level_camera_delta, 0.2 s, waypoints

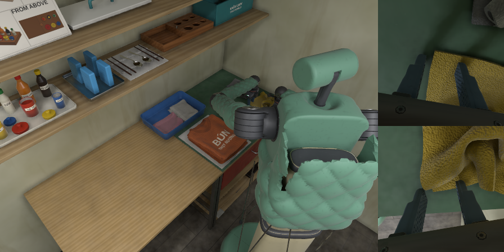R 658 1416 1557, 3 100 4, 55 -5 83, 40. L 494 1420 1694, 4 100 4, 70 -6 71, 40. Base. Camera 1440, 0 71 71, 100 0 0

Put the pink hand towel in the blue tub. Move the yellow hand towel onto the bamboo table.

R498504502500500500500 L500503500 B500500500
